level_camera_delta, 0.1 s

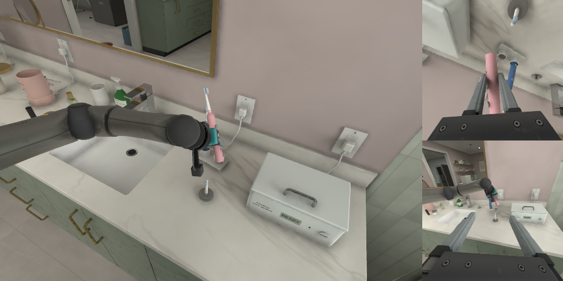R -67 331 32, 18 15 97, 96 17 -21, 80. L 40 464 494, 36 71 60, -92 36 12, 26. Camera 651, 4 67 74, 100 -5 0

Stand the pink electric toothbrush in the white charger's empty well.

R500500500 L501502517515512503474
